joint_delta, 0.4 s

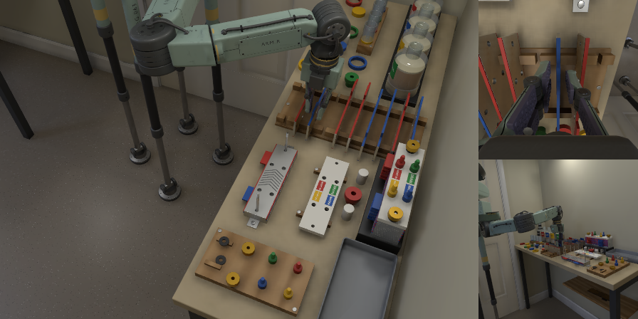R joints 55 95 -82 113 98 -96 123, 676 17 79, 0 0 -100, -90 -44 0, 20. Torso joints 590. Base. Camera 1169 -644 889, -48 40 -78, 65 76 -1

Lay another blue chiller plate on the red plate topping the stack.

R501500501501500500500480 B500500500
